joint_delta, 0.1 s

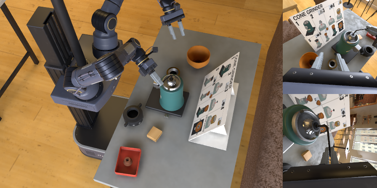R joints -7 45 44 123 78 -98 46, 453 -101 263, 74 -47 -48, 42 -25 88, 4. L joints 68 45 98 110 125 -53 -7, 481 171 316, 44 -49 -75, -75 -67 0, 40. Torso joints 538. Base. Camera 714 -918 1503, -22 50 -84, 96 28 -9

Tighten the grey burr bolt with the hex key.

R451510469467555479534496 L501500501501500500500500 B500500500
